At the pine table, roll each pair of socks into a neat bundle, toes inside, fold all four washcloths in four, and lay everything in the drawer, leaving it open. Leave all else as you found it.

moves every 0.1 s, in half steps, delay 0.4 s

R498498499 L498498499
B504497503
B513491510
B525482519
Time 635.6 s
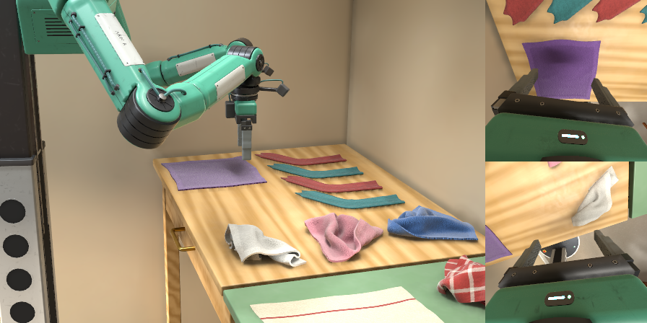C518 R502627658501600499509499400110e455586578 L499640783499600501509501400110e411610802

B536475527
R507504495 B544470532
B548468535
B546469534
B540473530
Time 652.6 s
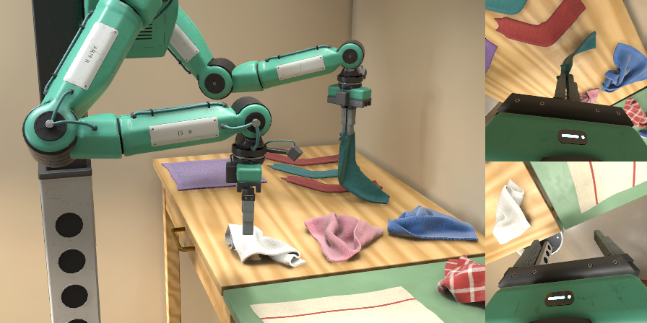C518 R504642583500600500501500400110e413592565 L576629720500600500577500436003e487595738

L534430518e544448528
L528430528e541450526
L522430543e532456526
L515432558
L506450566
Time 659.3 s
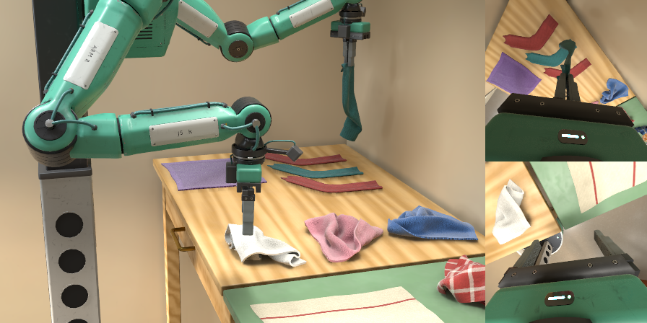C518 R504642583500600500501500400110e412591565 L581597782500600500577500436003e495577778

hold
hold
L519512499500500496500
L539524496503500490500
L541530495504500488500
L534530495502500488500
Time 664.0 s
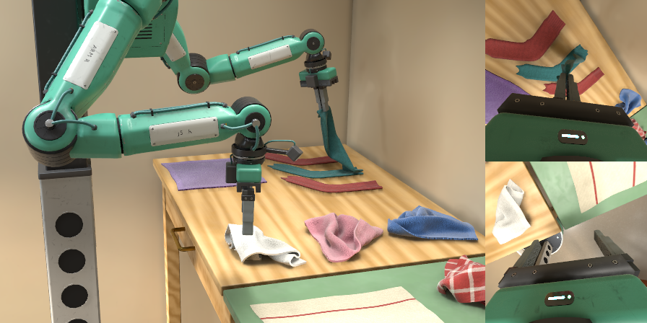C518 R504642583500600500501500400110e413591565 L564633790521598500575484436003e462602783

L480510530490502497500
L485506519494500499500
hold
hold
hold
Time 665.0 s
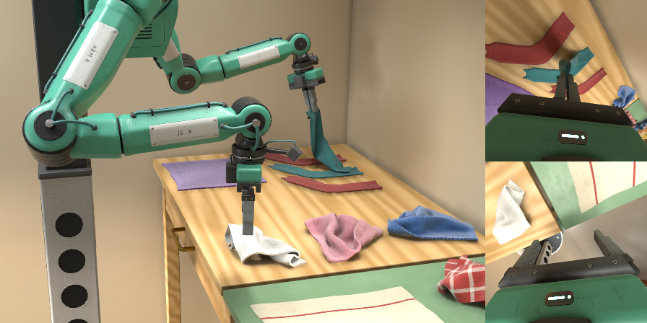C518 R504642583500600500501500400110e413591565 L558637799524597489574475438003e455603787

L498498499
hold
hold
hold
hold
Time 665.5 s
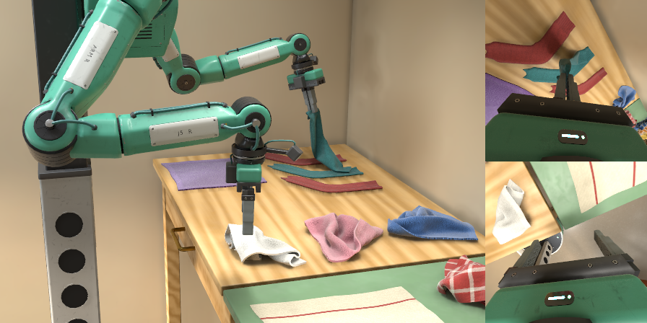C518 R504642583500600500501500400110e413591565 L558637799524597489574475438003e455603787

hold
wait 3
L506500480
L513504462503500499500
L516508457505500498500
L514510457
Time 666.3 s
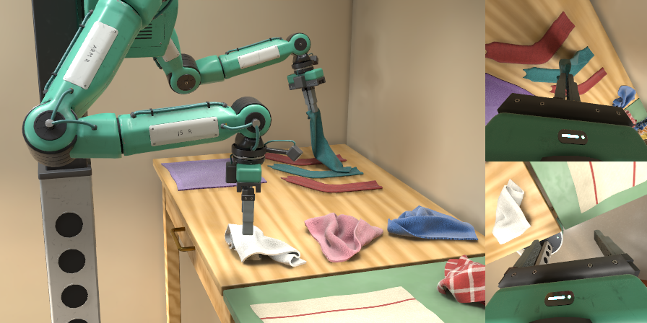C518 R504642583500600500501500400110e413591565 L558637799524597489574475438003e455603787

L509512462503500499500
L506516467503500499500
L504520471
L501522473501500498500
L493526474
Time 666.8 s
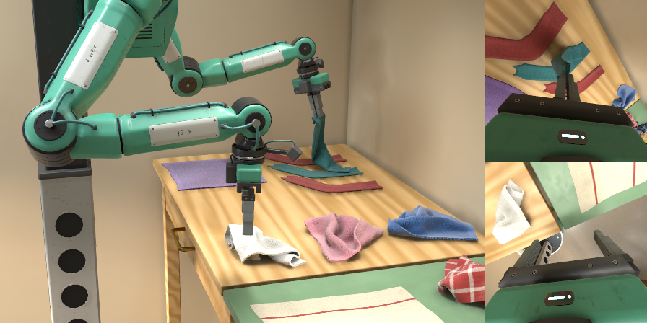C518 R504642583500600500501500400110e413591565 L562639789524597492574476437003e458605781

L485530474
L480532478
L478532486496500498500
L476530494492500498500
L472530501489502499500
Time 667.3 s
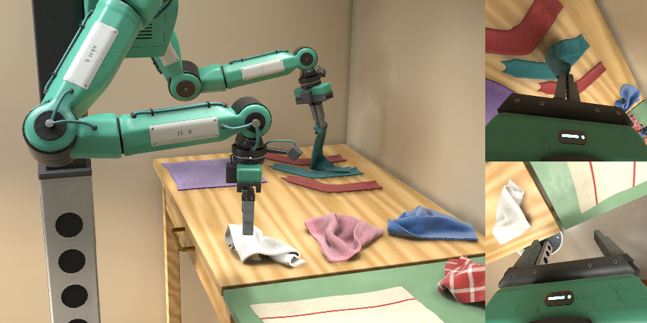C518 R504642583500600500501500400110e413591565 L562645782525597493574477437003e457607778

L471528507487502500500
L469528511487502500500
L467526519488502498500
L466524521488502498500
L478514516
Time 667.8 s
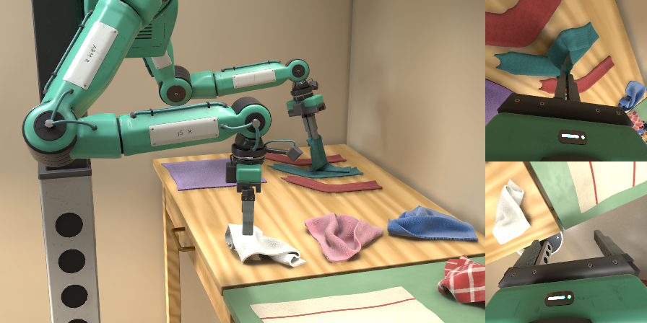C518 R504642583500600500501500400110e413591565 L555655779526596486573471438003e449611776

hold
hold
hold
L498498499
hold
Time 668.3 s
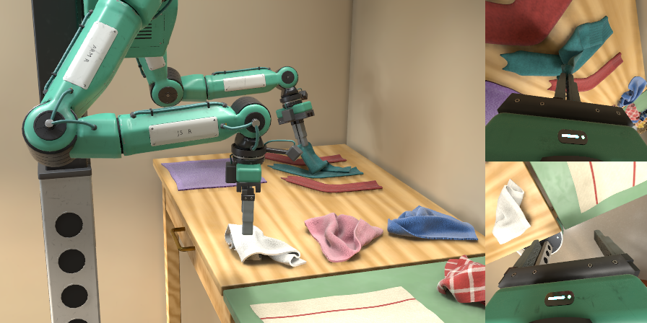C518 R504642583500600500501500400110e413591565 L549660783526594478572466440003e443612777

L508478506504500502500
L526452514512498504500
L536436517517498507500
L536432513517498507500
L535430512515498506500
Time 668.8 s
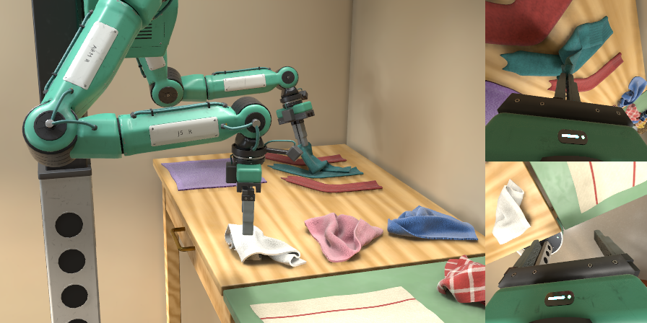C518 R504642583500600500501500400110e413591565 L550659783526594479572467439003e444611778

L531430510513498505500
L531426505511498506500
L532422499506500506500
L532420495504500505500
L532420490504500505500
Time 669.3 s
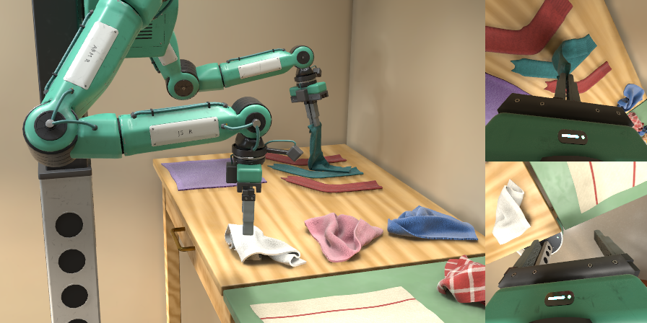C518 R504642583500600500501500400110e413591565 L559643787521597492575479437003e455607780

L528426485506500506500
L522434480504500505500
L517446473504500502500
L512456465
L512464452502500501500
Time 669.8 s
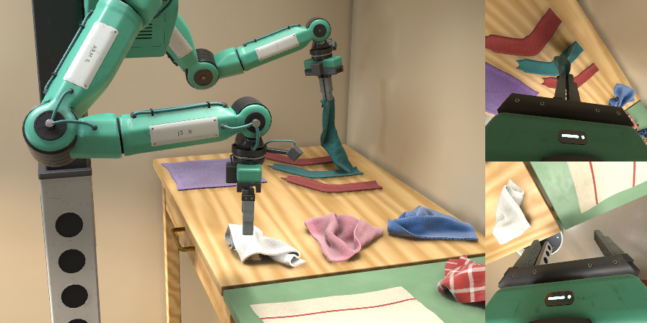C518 R504642583500600500501500400110e413591565 L569620785515599499576488436003e472597781

L512468439
L517470430e532488469
L519474422
L519478417
L519482417
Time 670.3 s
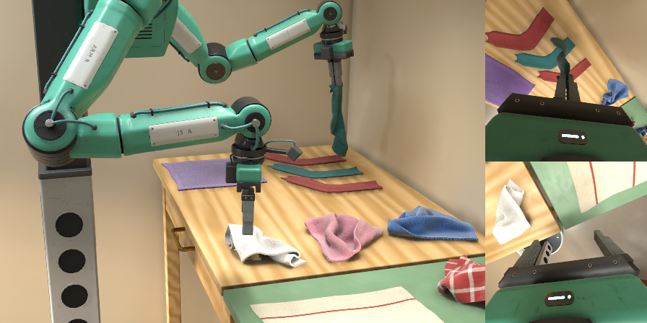C518 R504642583500600500501500400110e413591565 L573610776514599501576490436003e479593778

L517490421
L516494423
L516498423498500499500
L518500419
L517500416
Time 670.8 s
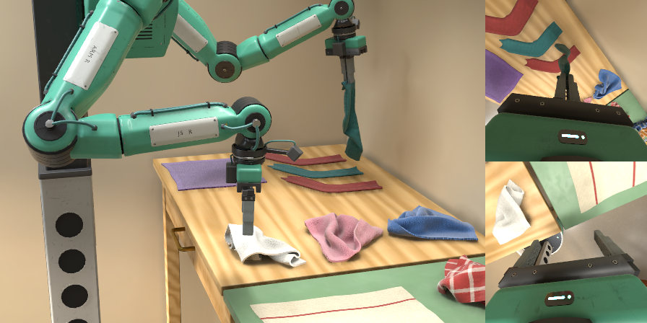C518 R504642583500600500501500400110e413591565 L580604752514599501576490436003e489590764

L515500415
L514502419
L511504424
L507504431
L505506439
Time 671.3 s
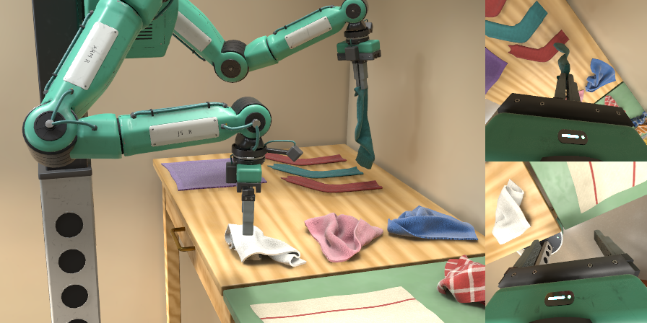C518 R504642583500600500501500400110e413591565 L585605730514599501576490436003e494587751

L494516447e502496474
L481528451e491508486
L465540459e481522501
L451548465e470534505
L440544473e461542502
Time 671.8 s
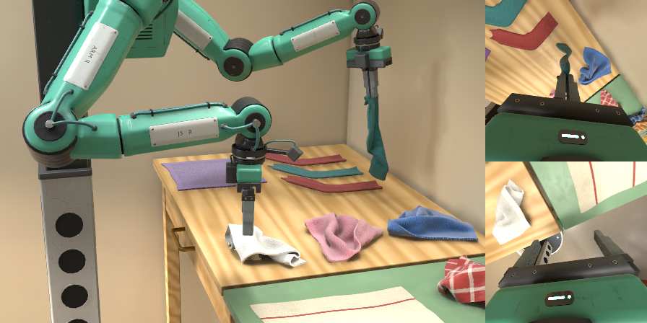C518 R504642582500600500501500400110e413591565 L587607711514599501576490436003e497585740

L433534478
L428526482
L425522483
L424522485
L426524486
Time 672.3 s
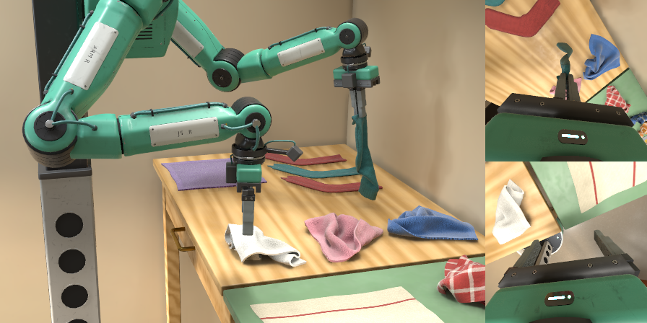C518 R504642583500600500501500400110e413591565 L575619702515599501576490436003e487595740

L425524487
L426522490
L425522492e449530511
L425522492
L446516496
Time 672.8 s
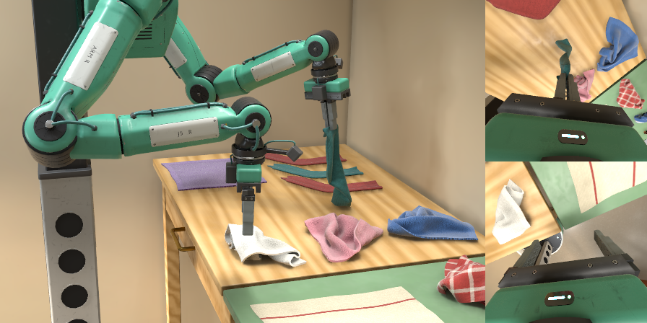C518 R504642583500600500501500400110e413592565 L555625697515599501576489436003e473606740

hold
L495500502
hold
hold
hold
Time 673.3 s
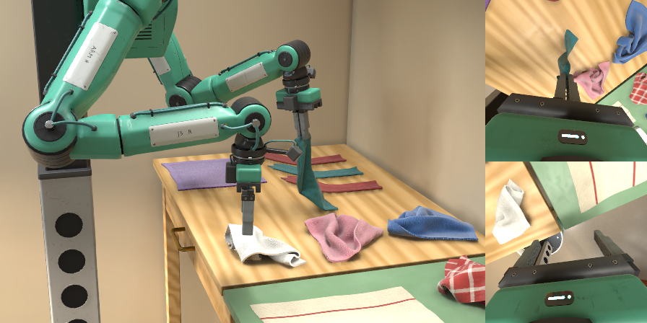C518 R504642583500600500501500400110e413592565 L540630695515599501576490436003e461612742

hold
L498498504
L498498504
hold
hold
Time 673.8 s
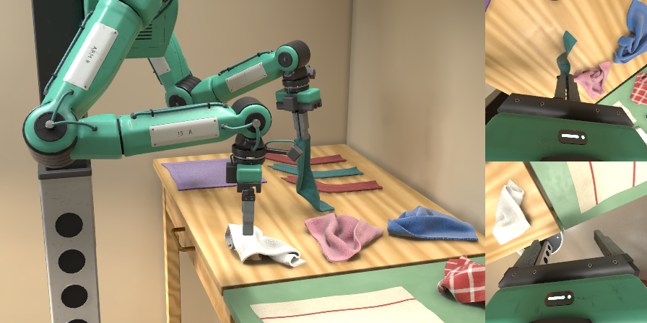C518 R504642583500600500501500400110e413592565 L541630695514599501576490436003e461612742

hold
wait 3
L481514501
L466530500
L459538501
L461536502
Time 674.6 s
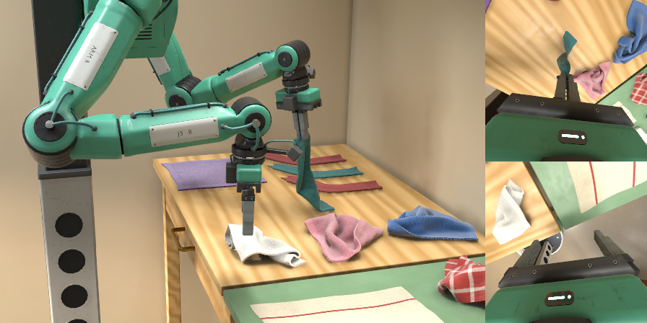C518 R504642583500600500501500400110e413592565 L541630695514599501576490436003e461612742

L462538503
L464538504
L465538506496500500500
L466538509492500498500
L466538513493500496500e453508529
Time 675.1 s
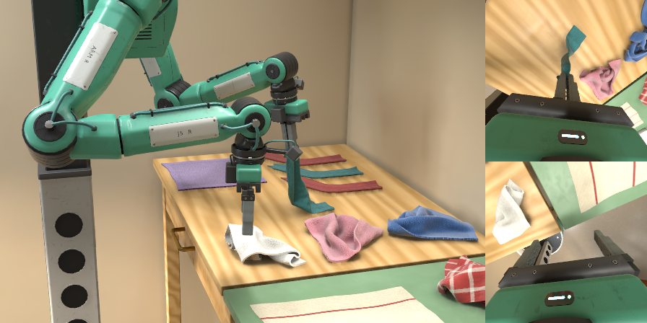C518 R504642583500600500501500400110e413592565 L531640695514599501576490436003e451616744

L465538515493500496500e454506532
L466540518493500496500
L467540519493500496500
L468538517492500498500
L467536519
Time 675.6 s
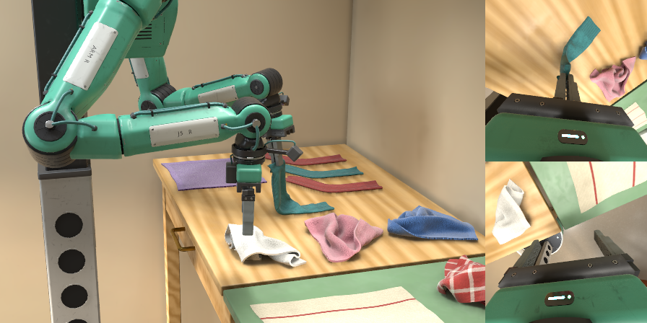C518 R504642583500600500501500400110e413591565 L522651697516599496576485436003e439618750

L468536522497500501500
L469536524498500504500
L468536526497502505500
L469534524498502504500
L466534525500500504500
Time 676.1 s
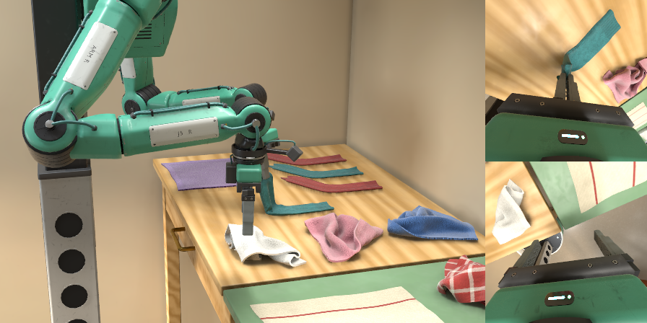C518 R504642583500600500501500400110e413591565 L514661702518598491575481437003e426619757

L466534525501500507500
L466536525505500512500
L468534526510500515500e499500511
L468532526514500516500e505500507
L469530524515500515500
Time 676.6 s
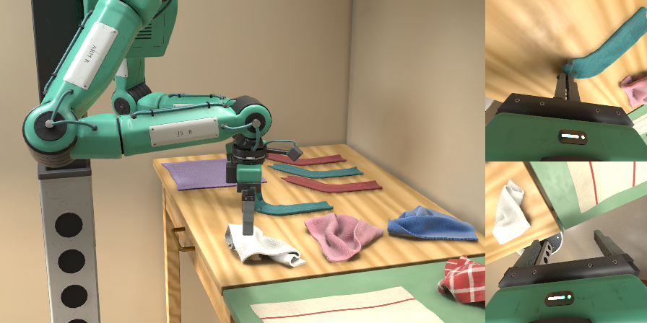C518 R504642583500600500501500400110e413592565 L507670708513599490576483437003e420619761

L480518517509500509500
hold
hold
hold
hold
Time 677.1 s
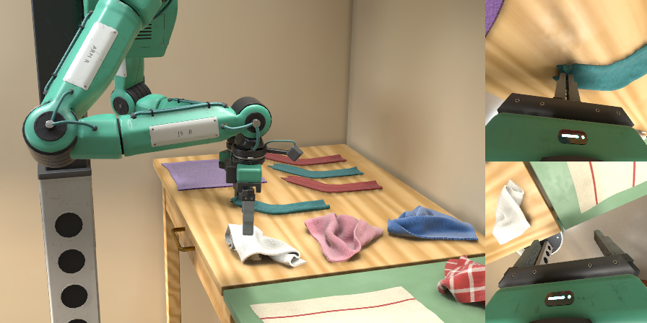C518 R504642583500600500501500400110e413592564 L498679714500600500577500436003e419619763

hold
L498500499
hold
hold
L499500502
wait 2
L499504502
L499508502500500500510
L499508502500500500503
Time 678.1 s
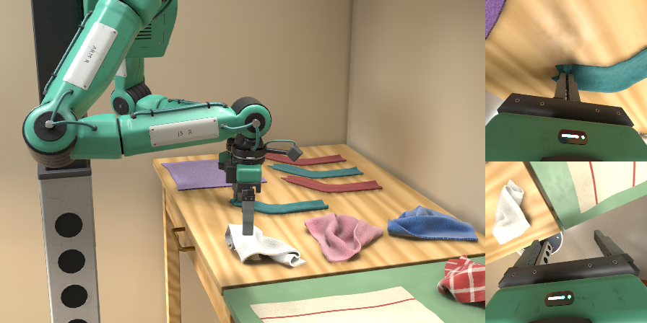C518 R504642583500600500501500400110e413592564 L499680714500600500577500436003e419619763

L496504503500500500507
L494500506
L492500507500500500511
L491500509
L488498510500500500509
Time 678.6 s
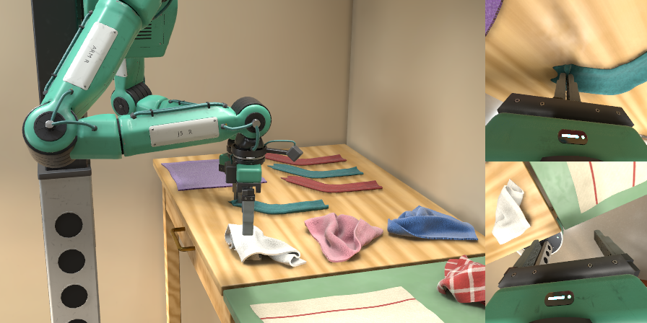C518 R504642583500600500501500400110e413592564 L499681715500600500577500436010e419619762

L488498510
L489500508500500500508
L492500507
L494496506
L496480503
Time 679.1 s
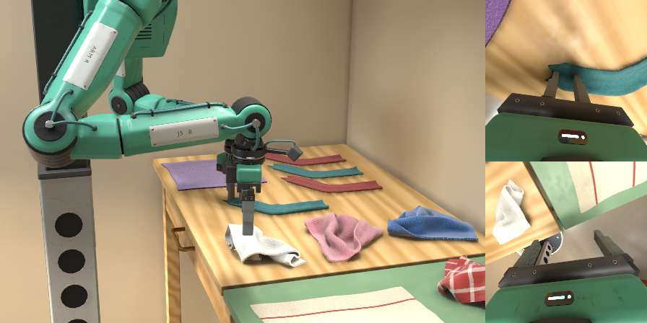C518 R504642583500600500501500400110e413592564 L496681717499600500577500436030e417618764

L497462501
L497446501
L497438501500500500503
L497458501
L499484502
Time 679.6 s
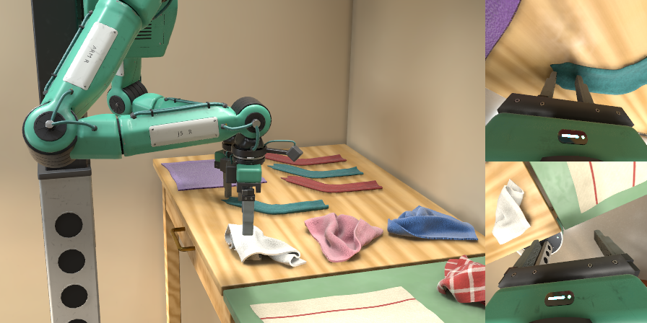C518 R504642583500600500501500400110e413592564 L495677717499600500577500436038e416618765

L499498502
hold
hold
hold
L512488533e508494527
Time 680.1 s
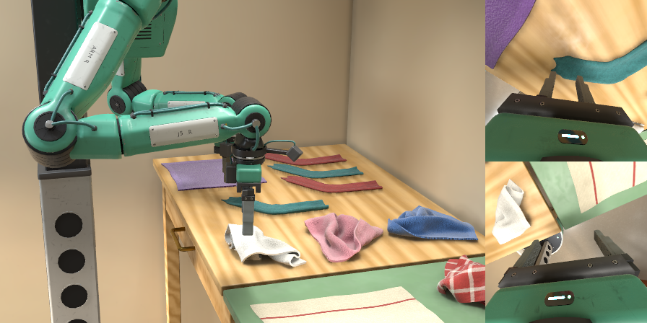C518 R504642583500600500501500400110e413592564 L495669717499600500577500436041e416618765

L524478565501502498500
L531476582
L530480579
L531482578500502500500
L532486576
L530490575500502500500
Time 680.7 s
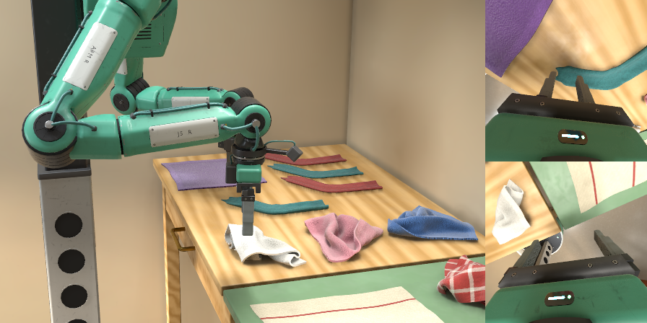C518 R504642582500600500501500400110e413592564 L499666726500600500576500436041e418617770

L532492576
L532496576501502498500
L533496574
L533498574500502500500e521480538
L537502576
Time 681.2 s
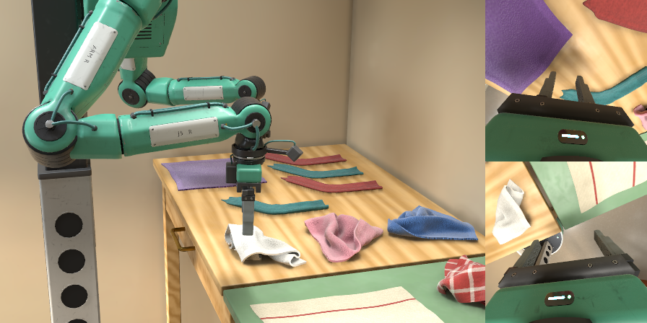C518 R504642583500600500501500400110e413592564 L509662749500600500576500434041e422612783

L541508585
L544514587
L544520587
L544524584
L538526574
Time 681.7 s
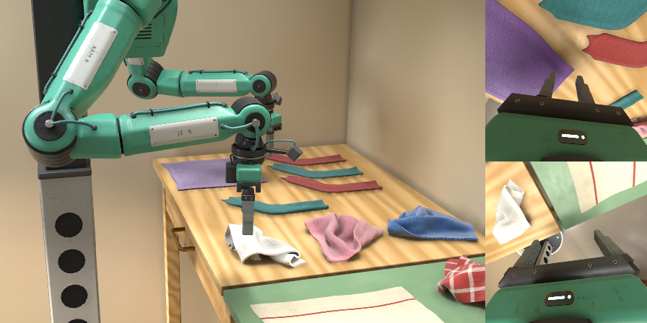C518 R504642583500600500501500400110e413592565 L519663770500600500575500434041e428607792

L532528560
L521526538501500498500
L511522522
L505522512
L503522506
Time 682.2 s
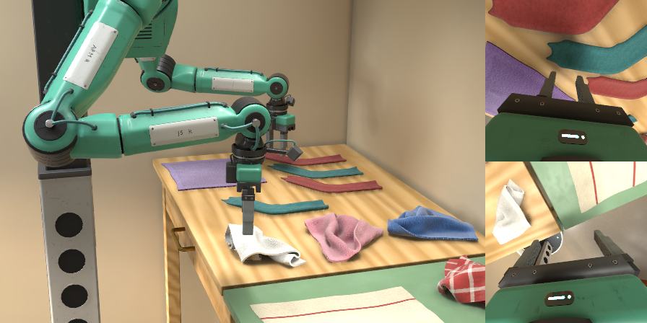C518 R504642583500600500501500400110e413591565 L530670791500600500575500434041e437604796

L503522504
L500522504
L498524504
L499522502
L498512499
